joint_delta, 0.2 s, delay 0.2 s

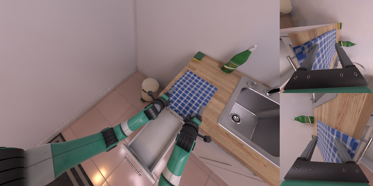R joints -15 24 81 -21 -41 -68, 603 -100 955, 92 0 -39, -39 0 -92, 59. L joints -16 25 81 -22 -42 -67, 602 88 957, 92 0 -40, 40 0 92, 59. Torso joints 286. Base. Camera 247 43 1504, 33 31 -89, 68 -73 0

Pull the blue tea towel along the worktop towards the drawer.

R494469546501476497502 L493470544500478500501 B500500500
